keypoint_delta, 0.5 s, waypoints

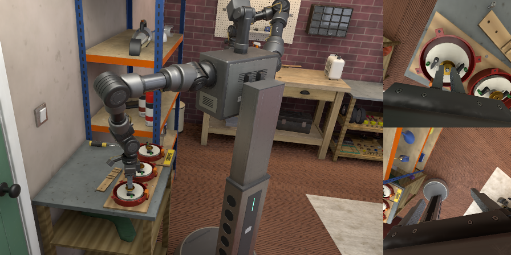R 281 497 1943, 0 100 0, 77 0 63, 110. L -216 871 1165, 0 100 0, -23 0 97, 16. Base. Camera 949, 3 44 90, 100 -7 0

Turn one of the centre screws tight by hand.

R500500500 L500500500506500491495500509 B500500501
